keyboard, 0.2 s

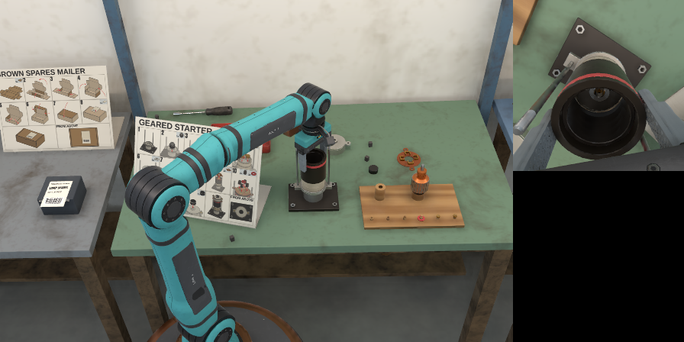R 89 1225 1347, 0 100 0, -73 0 -68, 80. Base. Camera 1391, -5 68 73, 100 7 0

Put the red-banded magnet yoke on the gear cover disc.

> f2 z15
